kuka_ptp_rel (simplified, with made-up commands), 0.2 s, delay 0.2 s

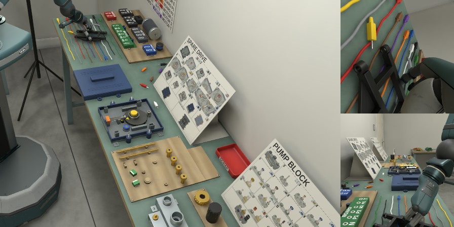R joints -83 48 106 -19 -51, 151 599 21, 50 23 -84, -52 85 -7, 61, tips 15 -5 125, 16 98 126, 6 45 63. Torso joints 677. Base. Camera 1240 -863 1109, -26 70 -67, 88 45 12

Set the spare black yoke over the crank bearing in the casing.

PTP_REL {A1 0.07, A2 -2.55, A3 0.79, A4 1.77, A5 -0.05}
GRIP(46.1)
